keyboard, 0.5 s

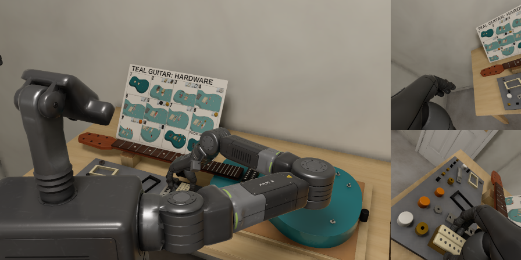R -58 784 964, 0 100 0, -91 0 40, 36, tips 15 21 125, 24 72 126, 6 72 125, -10 40 66, -22 39 60. L -528 357 921, 1 100 1, -1 1 -100, 96, tips 15 12 123, 21 -106 124, 4 -106 125, -13 -107 122, -28 -104 102. Base. Camera 817, -1 51 86, 100 2 0

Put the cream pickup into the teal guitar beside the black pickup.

R> x18 thumb 1 17 -4 index -1 -12 -2 middle 0 -11 -2 ring 0 0 -4 little 1 1 -4
